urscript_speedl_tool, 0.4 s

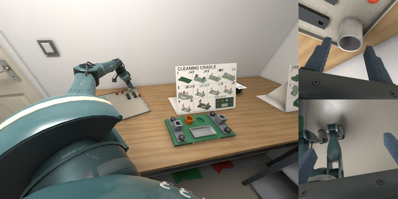R 435 145 -134, 0 100 0, 65 0 -76, 110. L -162 408 731, 29 93 24, -63 0 77, 54. Base. Head 49 37. Camera 467, 0 60 80, 100 0 0

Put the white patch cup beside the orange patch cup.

speedl(in_tool([0.000, 0.000, 0.000, 0.00, 0.00, 0.00]), a=5) # right
rq_move(0) # right
speedl(in_tool([0.020, 0.001, 0.045, 0.00, 0.00, 0.00]), a=5) # left
rq_move(139) # left
set_base([0.000, 0.000, 0.000])
set_head([0.00, 0.00])
